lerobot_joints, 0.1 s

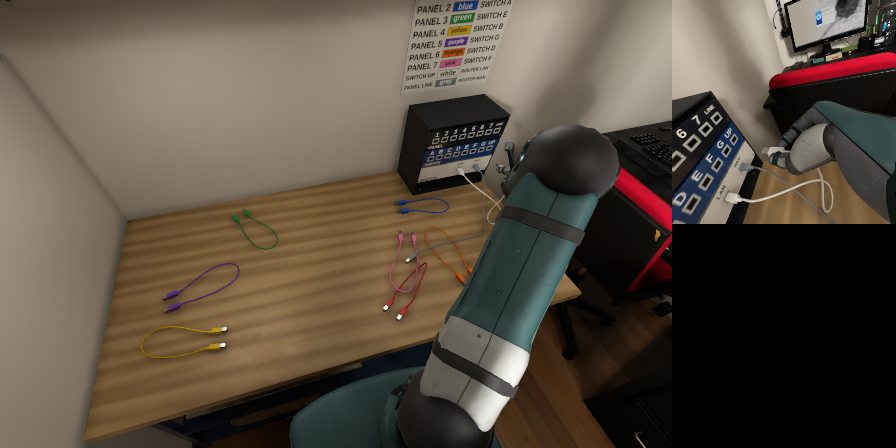R joints 46 41 96 -18 72, 587 -502 980, 83 -5 -55, -11 -99 -8, 0, tips 16 36 124, 16 58 125, 7 44 64. Torso joints 613. Base. Head -15 49. Camera 15 153 1562, 64 -17 -75, -26 -97 0
{"j1.pos": 46.5, "j2.pos": 41.5, "j3.pos": 95.5, "j4.pos": -17.6, "j5.pos": 72.4, "grip.pos": 0, "thumb_x.pos": 16.0, "thumb_y.pos": 36.0, "thumb_z.pos": 124.3, "index_x.pos": 15.7, "index_y.pos": 58.5, "index_z.pos": 125.3, "middle_x.pos": 6.8, "middle_y.pos": 44.3, "middle_z.pos": 63.6, "t1.pos": 612.7, "forward.pos": 0.0, "left.pos": 0.0, "turn_left.pos": 0.0, "pan.pos": -14.8, "tilt.pos": 48.7}

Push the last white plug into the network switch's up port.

{"j1.pos": 46.0, "j2.pos": 49.9, "j3.pos": 83.3, "j4.pos": -17.8, "j5.pos": 72.2, "grip.pos": 0, "thumb_x.pos": 18.8, "thumb_y.pos": 61.1, "thumb_z.pos": 113.8, "index_x.pos": 20.7, "index_y.pos": 33.6, "index_z.pos": 113.4, "middle_x.pos": 6.7, "middle_y.pos": 44.3, "middle_z.pos": 64.0, "t1.pos": 612.6, "forward.pos": 0.1, "left.pos": 0.0, "turn_left.pos": 0.0, "pan.pos": -14.8, "tilt.pos": 48.7}
